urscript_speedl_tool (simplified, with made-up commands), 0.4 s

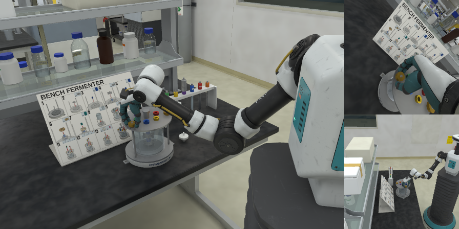R -167 524 945, -1 100 -1, -74 0 67, 32, tips 14 24 124, 25 68 125, 6 73 126, -10 42 57, -22 41 51. Base. Camera 710, -2 46 89, 100 4 0

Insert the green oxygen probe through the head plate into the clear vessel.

speedl(in_tool([0.000, -0.001, -0.054, 0.00, 0.00, 0.00]), a=5)
rq_move(156)
set_thumb([0.002, 0.002, 0.001])
set_index([-0.001, 0.003, 0.003])
set_middle([0.000, -0.005, 0.000])
set_ring([0.000, -0.001, 0.009])
set_little([0.001, 0.000, 0.008])
set_base([0.000, 0.000, 0.000])
